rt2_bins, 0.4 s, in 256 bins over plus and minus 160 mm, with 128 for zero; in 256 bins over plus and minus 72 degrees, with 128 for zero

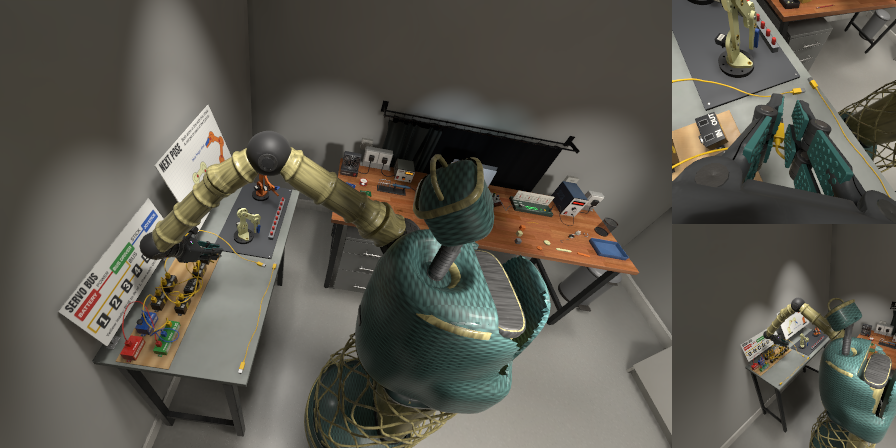R 721 -266 161, -55 -51 -66, -69 73 1, 13. Base. Camera 400 503 1140, -10 -71 -70, -99 -1 15

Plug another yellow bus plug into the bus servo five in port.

0 154 122 142 146 111 74 255 128 128 128
